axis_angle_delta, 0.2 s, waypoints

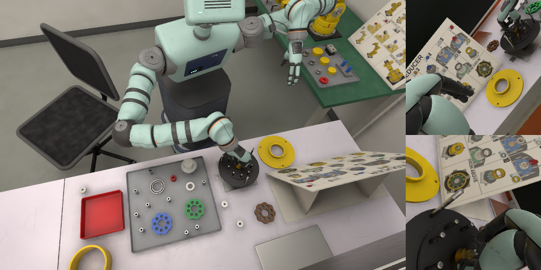R 609 -83 92, 5 -3 -100, 84 54 2, 5, tips 12 28 104, 13 53 105, 6 38 53. L 419 210 241, 0 0 -100, -94 33 0, 81, tips 13 10 103, 18 -89 104, 3 -90 105. Base. Camera 827 -345 832, -45 23 -86, 45 90 1

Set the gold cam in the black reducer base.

right rotation: 0.11 -0.98 0.19 0.1; gripper: 0.8; thumb: 0.0 -0.3 0.0; index: 0.0 0.3 0.0; middle: 0.0 -0.1 0.0
left position: 0.0 0.0 0.0
